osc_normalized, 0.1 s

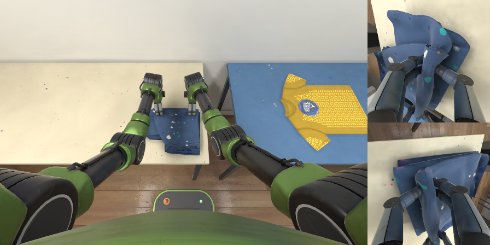R 590 -45 874, -42 1 -91, -91 3 42, 5, tips 0 -13 142, 12 8 146, -12 9 146. L 592 138 874, -41 -4 -91, 91 10 -41, 5, tips 0 11 141, 12 -11 146, -12 -11 146. Base. Head 0 63. Camera 99 1 1724, 45 0 -89, 0 -100 0

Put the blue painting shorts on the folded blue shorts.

[0.017, 0.000, -0.023, -0.001, 0.007, 0.000, 1.00, 0.000, 0.000, 0.000, 0.000, 0.000, 0.000, 0.000, 0.000, 0.000, 0.021, 0.000, -0.021, -0.007, 0.013, 0.000, 1.00, 0.000, 0.000, 0.000, 0.000, 0.000, 0.000, 0.000, 0.000, 0.000, 0.000, 0.000, 0.000, 0.000, 0.000]
